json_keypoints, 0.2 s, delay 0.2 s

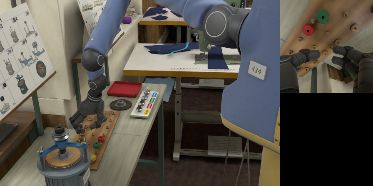R 374 -742 68, 11 -32 -94, 98 -13 16, 29, tips 0 -26 159, 15 24 160, -15 25 161. Base. Camera 1063 538 936, -55 -71 -44, -78 63 -4
{"arm": {"points": [360.8, -702.8, 180.9, 350.6, -738.5, 64.2, 398.0, -745.0, 72.1], "thumb": [0.0, -26.4, 158.8], "index": [15.2, 24.4, 160.3], "middle": [-15.2, 24.8, 160.6]}, "base": [0.0, 0.0, 0.000]}

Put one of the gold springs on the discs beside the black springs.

{"arm": {"points": [361.5, -702.9, 180.3, 320.1, -734.4, 58.5, 429.9, -749.3, 76.7], "thumb": [0.0, -66.1, 179.5], "index": [15.2, 68.1, 180.9], "middle": [-15.2, 67.3, 181.2]}, "base": [0.0, -0.1, 0.000]}
